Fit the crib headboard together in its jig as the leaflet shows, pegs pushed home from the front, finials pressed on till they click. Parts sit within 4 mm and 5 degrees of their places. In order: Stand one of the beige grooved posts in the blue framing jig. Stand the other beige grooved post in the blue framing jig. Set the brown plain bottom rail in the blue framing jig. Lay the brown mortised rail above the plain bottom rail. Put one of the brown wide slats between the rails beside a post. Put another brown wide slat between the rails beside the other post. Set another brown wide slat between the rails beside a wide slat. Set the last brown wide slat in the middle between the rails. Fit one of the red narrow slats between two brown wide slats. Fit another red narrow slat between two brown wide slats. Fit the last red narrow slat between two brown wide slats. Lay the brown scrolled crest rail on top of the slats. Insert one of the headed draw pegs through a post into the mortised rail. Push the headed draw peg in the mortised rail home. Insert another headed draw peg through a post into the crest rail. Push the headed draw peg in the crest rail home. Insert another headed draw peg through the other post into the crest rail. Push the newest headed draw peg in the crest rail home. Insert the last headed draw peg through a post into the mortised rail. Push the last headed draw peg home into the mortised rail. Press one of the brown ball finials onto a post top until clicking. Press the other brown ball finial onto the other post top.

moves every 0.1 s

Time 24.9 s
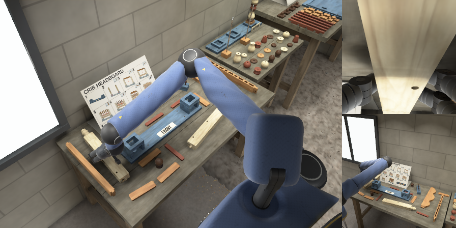C547 R415791453459579545426500432046t500466676i515535677m485534677e522672479

R499483498
R501472499
R503464499501499500500e507478500
R509460498502497498500e510473500
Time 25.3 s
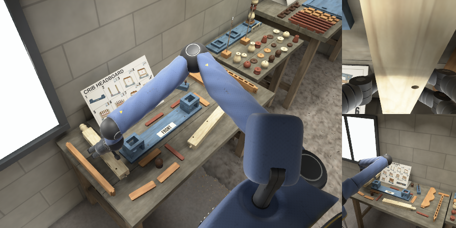C547 R416780454458578546427501431046t500466676i515535678m485534677e524666479

R516457498504493496500e516467501
R523456498506489494500e523464503
R526458498508487493500
R525463498509485491500
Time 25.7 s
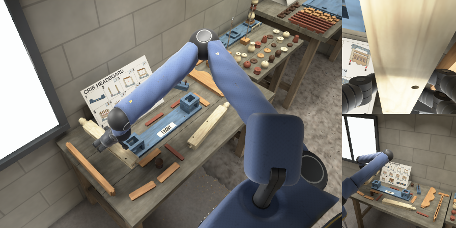C547 R425763453457577546440513421046t500466676i515535678m485535677e533651479

R521470499510485491500e516459492
R517475499510485491500e511455486
R514479498510485490500e510465489
R512482499510485490500e511479495
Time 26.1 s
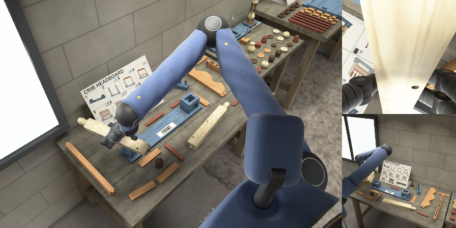C547 R432754453456576548461532414046t500467676i515535678m485535677e538634475

R511484500510485491500e511485498
R510485500509485491500e511486498
R510486499509486491500e510487498
R509486499510486491500e510488497
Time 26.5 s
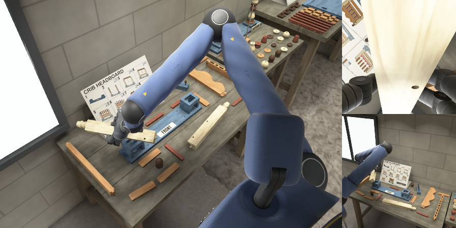C547 R436748454455575549485547413046t500467676i515535678m485535677e543627474

R508487499510485491500e510489498
R508487499510485491500e511490499
R507487499510486491500e510490499
R507489499510485491500e510491499
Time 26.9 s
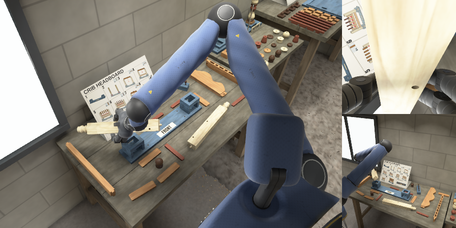C547 R439744454453573550510560421046t500467676i515535678m485535677e546622473

R507488499510486491500e510490499
R507488499510486491500e509490498
R506489499510486490500e507491496
R506488499511487490500e505490495
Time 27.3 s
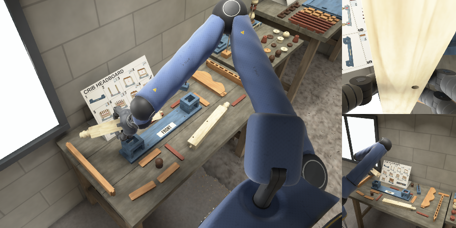C547 R442740455452572550533568435046t500467676i515535678m485535677e550617471

R506489499511487490500e504490494
R506490499511487490500e504490494
R506489499511487490500e504490495
R506489498511487490500e504491496
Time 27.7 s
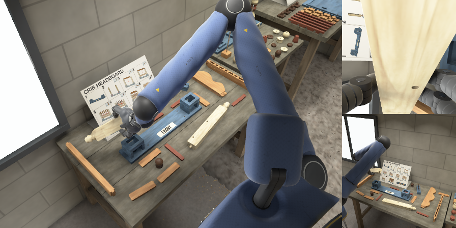C547 R445736455452570553554571454046t500467676i515535678m485535677e551612468

R505489498511487490500e505491496
R505490499511487490500e505492495
R505490499511487490500e506492496
R505490499511487490500e506492497
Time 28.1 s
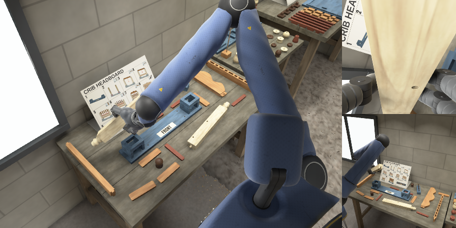C547 R447733455451568554570568477046t500467676i515535678m485535677e553608466

R505490499511487490500e507493497
R505490499511487490500e508500503
R506490499511487490500e509503507
R505490500511486490500e510501505
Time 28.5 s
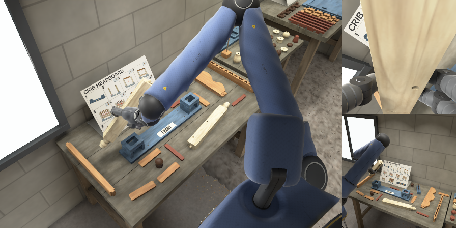C547 R449729456450567555581559502046t500467676i515535678m485535677e556607466

R505490499511486490500e509497500
R505490498511487490500e508495498
R505490498511487490500e509495499
R505490499511487490500e510495500
